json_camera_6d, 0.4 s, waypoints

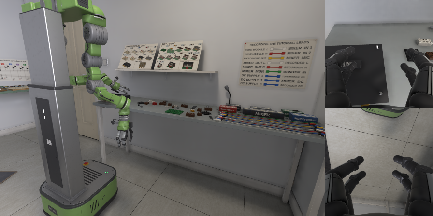R -238 216 959, -2 97 25, 23 -23 94, 60, tips 18 -38 147, 18 38 147, -18 38 147, -18 -38 147. L -391 -170 1493, 43 32 85, 86 15 -49, 106, tips 18 65 147, 18 -57 147, -18 -58 147, -18 58 147. Base. Camera 1107, 2 -97 -24
{"right": {"position": [-0.238, 0.216, 0.959], "rotation": [-0.973, -0.077, 0.219, 0.231, -0.234, 0.944], "gripper": 0.060, "thumb": [0.018, -0.038, 0.147], "index": [0.018, 0.038, 0.147], "middle": [-0.018, 0.038, 0.147], "ring": [-0.018, -0.038, 0.147]}, "left": {"position": [-0.391, -0.170, 1.493], "rotation": [0.280, -0.937, 0.208, 0.858, 0.147, -0.492], "gripper": 0.106, "thumb": [0.018, 0.065, 0.147], "index": [0.018, -0.057, 0.147], "middle": [-0.018, -0.058, 0.147], "ring": [-0.018, 0.058, 0.147]}, "base": [0.000, 0.000, 0.000]}

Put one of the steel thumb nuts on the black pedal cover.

{"right": {"position": [-0.238, 0.216, 0.959], "rotation": [-0.973, -0.077, 0.219, 0.231, -0.235, 0.944], "gripper": 0.060, "thumb": [0.018, -0.039, 0.147], "index": [0.018, 0.038, 0.147], "middle": [-0.018, 0.038, 0.147], "ring": [-0.018, -0.038, 0.147]}, "left": {"position": [-0.312, -0.143, 1.438], "rotation": [0.379, -0.867, 0.322, 0.820, 0.155, -0.550], "gripper": 0.076, "thumb": [0.018, 0.050, 0.147], "index": [0.018, -0.039, 0.147], "middle": [-0.018, -0.041, 0.147], "ring": [-0.018, 0.040, 0.147]}, "base": [0.000, 0.000, 0.000]}
